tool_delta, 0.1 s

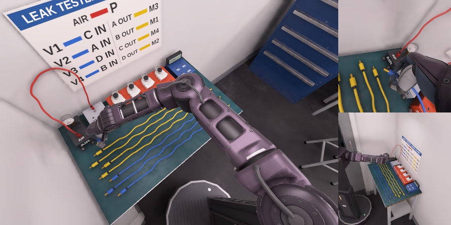R -264 637 189, -1 98 -19, -96 5 29, 1, tips 14 28 90, 15 47 92, 6 37 53, -8 33 49, -16 31 47. Base. Camera 1525, 3 89 45, 100 -4 0

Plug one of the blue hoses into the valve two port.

R490504489499486488499t503522485i505479483m500500500r500500500l501500500 B500500500
